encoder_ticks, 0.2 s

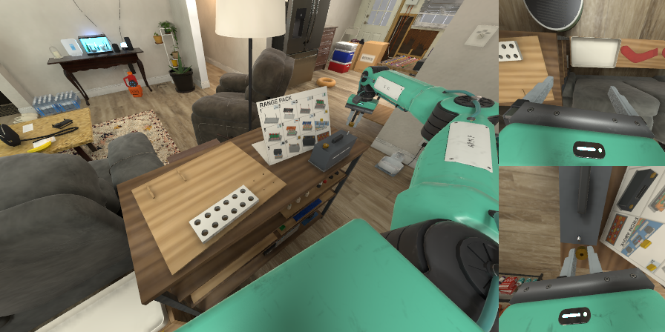R joints 103 72 -111 47 -82 87 -140, 537 -805 168, 0 0 -100, 91 42 0, 22. L joints 151 69 -124 123 120 -100 50, 405 348 367, 0 0 -100, 0 100 0, 110. Torso joints 629. Base. Head -28 45. Camera 126 -39 602, 63 -33 -71, -46 -89 0
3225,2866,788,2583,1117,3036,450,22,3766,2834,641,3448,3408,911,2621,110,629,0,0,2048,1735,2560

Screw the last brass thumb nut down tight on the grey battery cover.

3197,2853,791,2549,1133,3020,393,12,3766,2834,641,3448,3408,910,2621,110,629,0,0,2048,1736,2560
